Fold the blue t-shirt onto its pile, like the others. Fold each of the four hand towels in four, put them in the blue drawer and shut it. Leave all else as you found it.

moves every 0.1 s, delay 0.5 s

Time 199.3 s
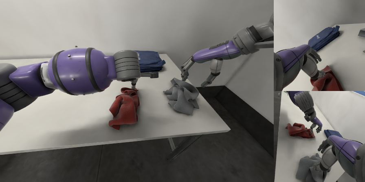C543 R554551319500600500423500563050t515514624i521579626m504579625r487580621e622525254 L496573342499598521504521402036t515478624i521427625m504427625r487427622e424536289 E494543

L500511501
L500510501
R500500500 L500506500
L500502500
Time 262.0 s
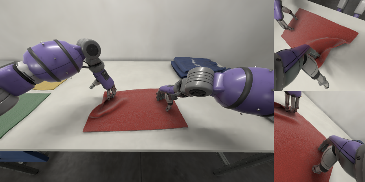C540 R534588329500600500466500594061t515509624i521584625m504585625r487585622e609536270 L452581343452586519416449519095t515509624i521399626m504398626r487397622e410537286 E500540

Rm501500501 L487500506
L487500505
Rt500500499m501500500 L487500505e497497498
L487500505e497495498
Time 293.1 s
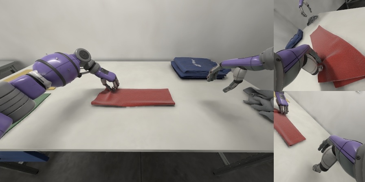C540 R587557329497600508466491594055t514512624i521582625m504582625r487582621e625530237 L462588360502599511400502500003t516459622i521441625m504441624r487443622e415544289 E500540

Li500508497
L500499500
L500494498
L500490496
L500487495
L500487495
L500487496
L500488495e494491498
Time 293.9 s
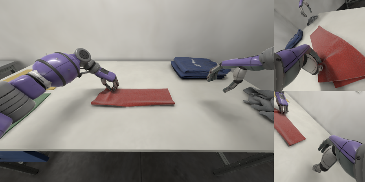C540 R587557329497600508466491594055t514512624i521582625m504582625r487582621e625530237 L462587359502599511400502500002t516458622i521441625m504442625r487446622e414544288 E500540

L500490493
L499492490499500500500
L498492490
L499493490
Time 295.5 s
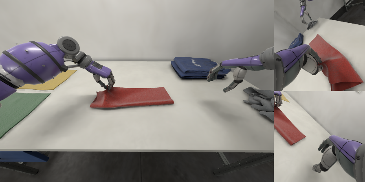C540 R587557329497600508466491594055t514512624i521582625m504582625r487582621e625529237 L461575345502599510400502500002t516458622i521441625m504442625r487446622e402539281 E500540

L500508506
L500508506
L500508506
L500508506
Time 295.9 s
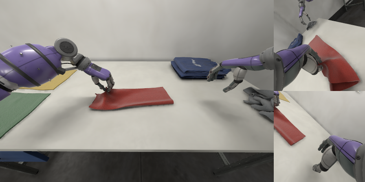C540 R587557329497600508466491594055t514512624i521582625m504582625r487582621e625530237 L460576343502599510400502500002t516458622i521441625m504442625r487446622e400540279 E500540

L501508506
L500507505
hold
hold
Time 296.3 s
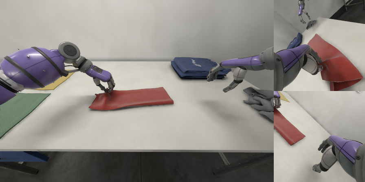C540 R587557329497600508466491594055t514512624i521582625m504582625r487582621e625530237 L460579346502599510400502500002t516458622i521441625m504442625r487446622e402542280 E500540

hold
hold
hold
hold
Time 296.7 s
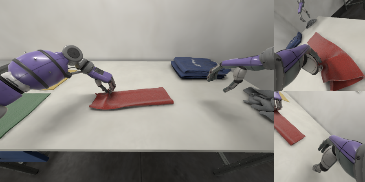C540 R587557329497600508466491594055t514512624i521582625m504582625r487582621e625529237 L461582348502599510400502500002t516458622i521441625m504442625r487446622e403543281 E500540

L500495501
L500491502
L501489503
L501490502
L500489502
L500489502e500492500
L500489498
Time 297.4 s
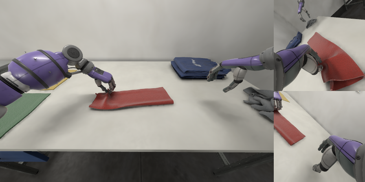C540 R587557329497600508466491594055t514512624i521582625m504582625r487582621e625529237 L460581348502599510400502500002t516458622i521441625m504442625r487446622e403542281 E500540

L500489494
L500489492
L500488492
L499488492
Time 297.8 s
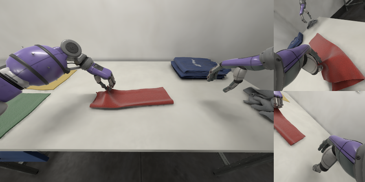C540 R587557329497600508466491594055t514512624i521582625m504582625r487582621e625529237 L461576349502599510400502500002t516458622i521441625m504442625r487446622e404539283 E500540

L500488492
L500489492
L500489492
L500493495
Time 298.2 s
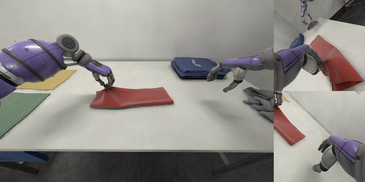C540 R587557329497600508466491594055t514512624i521582625m504582625r487582621e625530237 L461572347502599510400502500002t516458622i521441625m504442625r487446622e403538282 E500540

hold
hold
hold
hold
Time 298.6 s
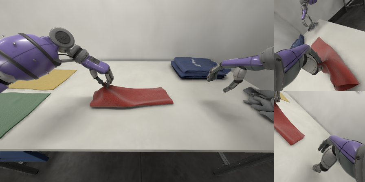C540 R587557329497600508466491594055t514512624i521582625m504582625r487582621e625529237 L461567343502599510400502500002t516458622i521441625m504442625r487446622e401536280 E500540

hold
hold
hold
hold
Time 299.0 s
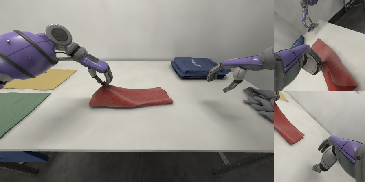C540 R587557329497600508466491594055t514512624i521582625m504582625r487582621e625529237 L461565342502599510400502500002t516458622i521441625m504442625r487446622e400536279 E500540

hold
R499500501500499500500
R492503506500494499500
R484507511500489499500t501501500i500499500r500499500e497497516
R479509514500486499500m500499500e496496520
R479507514501486499500t500502500i500498500m500498500r500498500
R479508514501486499500t500505500i500498500r500499500
R479508514501486499500t500502500r500499500
R479508514501486499500t500504500i500498500m500499500r500499500
R480508513500486499500t500499500i500500501r500498500
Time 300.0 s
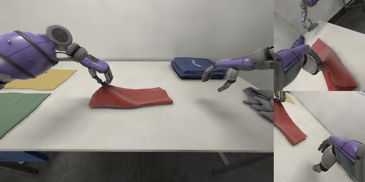C540 R582559332497600508456492589055t515512624i521582625m504582625r487582621e625530240 L461566342502599510400502500002t516458622i521441625m504442625r487446622e400536279 E500540

R480508514500486499500i500499500m500499500
R480508514501486499500t500499500
R479508514501486499500i500498500m500498500r500499500
R479508514501486499500t500502500r500499500
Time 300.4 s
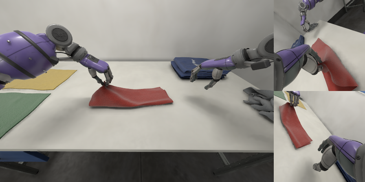C540 R572563339497600508436491576049t515515625i521580625m504580625r487581622e621529252 L461565342502599510400502500002t516458622i521441625m504442625r487446622e400536279 E500540

R480508513501486499500t500504500i500498500
R480508513501487499500t500502500m500498500r500498500
R479508514501486499500t500503500i500497500e481500524
R480508513500486499500t500499500i500499500
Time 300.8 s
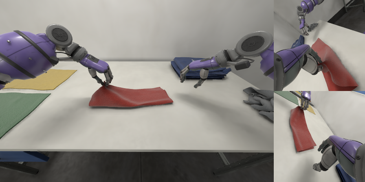C540 R563566345497600508421492561049t515515625i521578625m504579625r487579622e615530262 L461565342502599510400502500002t516458622i521441625m504442625r487446622e400536279 E500540

R481507511501487499500
R482507508501487498500t500499500i500501500
R482507507501487498500
R482507506501487498500
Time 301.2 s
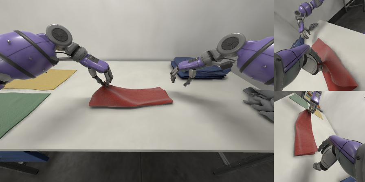C540 R555570351496600508410493544044t515518625i521576625m504576625r487577622e608532272 L461565342502599510400502500002t516458622i521441625m504442625r487446622e400536279 E500540

R483508506501487499500
R483507507501487499500
R482507507501487498500
R483507506501487498500
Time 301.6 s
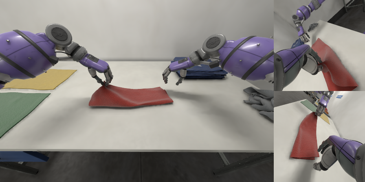C540 R548572354497600508404495527044t515517625i521576625m504576625r487577622e602532279 L461565342502599510400502500002t516458622i521441625m504442625r487446622e400535279 E500540

R482508506501487498500
R482507507501487498500
R483507507501487498500
R484507506501488498500
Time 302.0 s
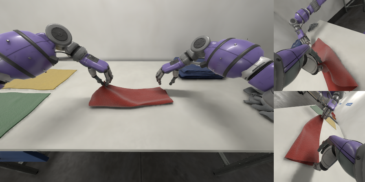C540 R540575357497600509400496508044t515517625i521576625m504576625r487577622e593534286 L461565342502599510400502500002t516458622i521441625m504442625r487446622e400535279 E500540

R489508504500492499500
R495509502
R499510501
R500510501
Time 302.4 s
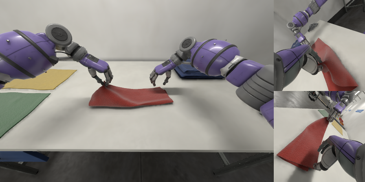C540 R532579360498599510401499486044t515517625i521576625m504576625r487577622e578535293 L461565342502599510400502500002t516458622i521441625m504442625r487446622e400535279 E500540

R499511500
R498511500
R499510501
R499509501e498500500
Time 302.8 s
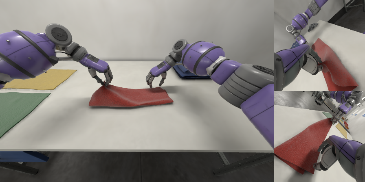C540 R529582361498600510402500479044t515517625i521576625m504576625r487577622e572536296 L461565342502599510400502500002t516458622i521441625m504442625r487446622e400535279 E500540

R499506501
hold
hold
hold
